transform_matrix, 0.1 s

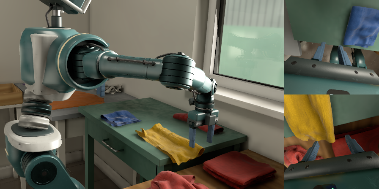R 433 -379 867, 0 0 -100, 100 0 0, 79. L 315 214 932, 0 0 -100, -7 -100 0, 38. Base. Camera -340 -1106 1291, 55 80 -24, 83 -56 4
right matrix: 0.002 1.000 0.003 0.433 1.000 -0.002 -0.001 -0.379 -0.001 0.003 -1.000 0.867; gripper: 0.079
left matrix: 0.997 -0.074 -0.004 0.315 -0.074 -0.997 0.000 0.214 -0.004 0.000 -1.000 0.932; gripper: 0.038
base: 0.000 0.000 0.000

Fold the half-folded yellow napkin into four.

right matrix: 0.107 0.994 -0.014 0.430 0.993 -0.107 0.047 -0.386 0.045 -0.019 -0.999 0.877; gripper: 0.080
